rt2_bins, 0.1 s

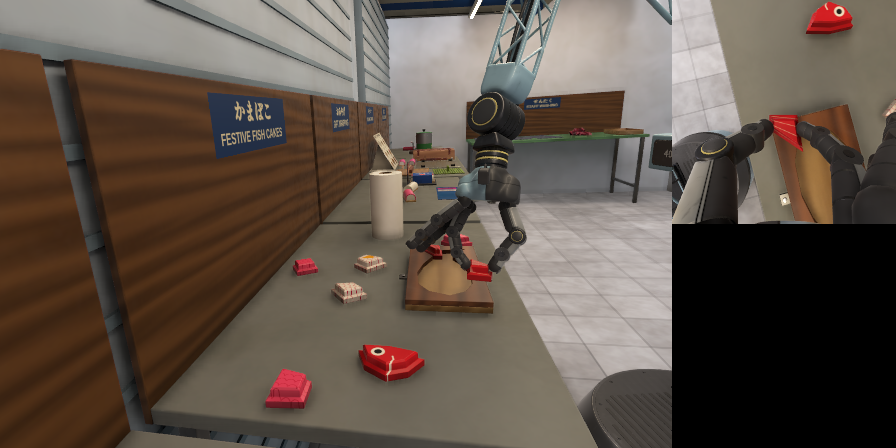R 650 118 852, 21 36 -91, 87 -49 0, 30, tips 0 -26 176, 30 126 155, 0 27 180, -30 126 155. Base. Camera 908 826 1127, 1 -97 -26, -100 0 -7

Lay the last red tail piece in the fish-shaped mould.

0 127 120 128 128 128 117 230 128 128 128 128 128 128 128 128 128 128 128 128 128 128 128
